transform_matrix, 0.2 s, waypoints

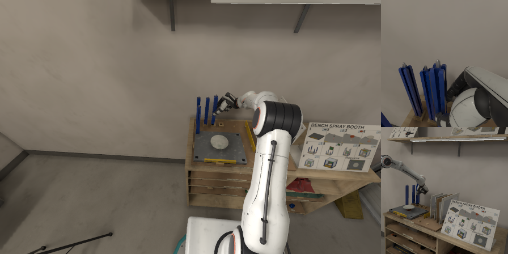R 841 55 196, 2 57 -82, 100 -2 1, 6, tips 21 48 176, 22 86 178, 9 64 89, -14 60 80, -31 59 72. Base. Camera 25 163 821, 72 6 -70, 8 -100 0
matrix: 0.013 1.000 0.024 0.841 0.820 -0.025 0.572 0.055 0.573 0.012 -0.820 0.196; gripper: 0.006; thumb: 0.021 0.048 0.176; index: 0.022 0.086 0.178; middle: 0.009 0.064 0.089; ring: -0.014 0.060 0.080; little: -0.031 0.059 0.072
base: 0.000 0.000 0.000

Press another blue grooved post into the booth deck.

matrix: 0.010 1.000 0.016 0.716 0.818 -0.017 0.574 0.099 0.574 0.007 -0.819 0.200; gripper: 0.000; thumb: 0.025 0.083 0.162; index: 0.028 0.049 0.162; middle: 0.009 0.063 0.089; ring: -0.015 0.060 0.080; little: -0.030 0.059 0.073
